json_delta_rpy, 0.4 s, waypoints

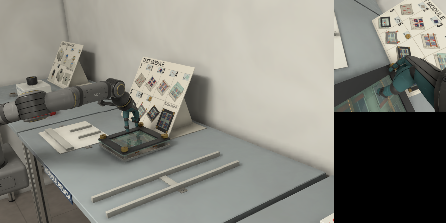R 601 -59 54, 0 0 -100, 87 49 0, 36, tips 13 4 105, 13 69 105, 5 36 62. Base. Camera -25 -1369 565, 49 82 -30, 84 -54 -8

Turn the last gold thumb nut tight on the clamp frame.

{"arm": {"position": {"x": 17.8, "y": 17.5, "z": -0.4}, "rotation": {"roll": 0.0, "pitch": 0.2, "yaw": 0.3}, "grip": 0.46, "thumb": {"thumb_x": 0.0, "thumb_y": 0.1, "thumb_z": 0.0}, "index": {"index_x": -0.3, "index_y": 3.6, "index_z": 0.3}, "middle": {"middle_x": 0.0, "middle_y": 0.5, "middle_z": -0.1}}, "base": {"forward": 0.1, "left": -0.1, "turn_left": 0.0}}
